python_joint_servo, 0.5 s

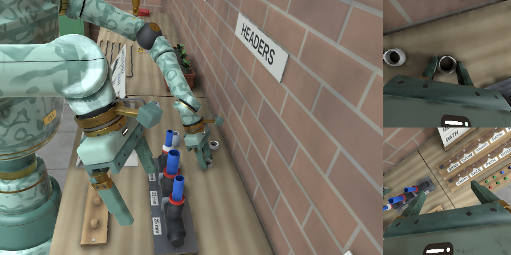R joints 124 62 -118 110 -120 79 27, 518 -327 305, 43 -1 -90, 0 -100 1, 110. L joints 74 26 -106 69 -138 49 42, 598 170 3, 44 -8 -89, -16 -99 1, 45. Torso joints 397. Base. Camera 630 -683 672, -10 84 -54, 97 19 12
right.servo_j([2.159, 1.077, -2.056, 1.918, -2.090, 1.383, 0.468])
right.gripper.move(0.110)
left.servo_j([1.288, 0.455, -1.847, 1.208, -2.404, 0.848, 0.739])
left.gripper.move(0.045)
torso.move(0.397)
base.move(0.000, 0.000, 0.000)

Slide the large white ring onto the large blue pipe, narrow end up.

right.servo_j([2.155, 1.077, -2.057, 1.918, -2.091, 1.379, 0.470])
left.servo_j([1.476, 0.460, -1.871, 1.401, -2.335, 0.991, 0.673])
left.gripper.move(0.035)
torso.move(0.399)
